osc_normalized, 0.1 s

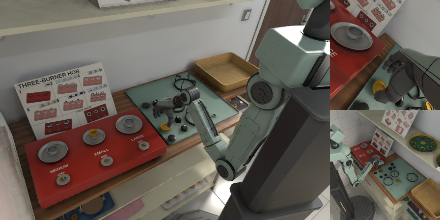R 462 206 80, 0 0 -100, 87 49 0, 71, tips 19 11 149, 31 101 150, 8 101 150, -13 48 80. Base. Camera -385 467 909, 72 -23 -65, -22 -97 9

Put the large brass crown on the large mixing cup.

[0.013, -0.045, -0.032, -0.003, 0.014, -0.022, -0.23, 0.000, 0.000, 0.000, 0.000, 0.000, 0.000, 0.000, 0.000, 0.000, 0.000, 0.000, 0.000, 0.000, 0.000, 0.000]
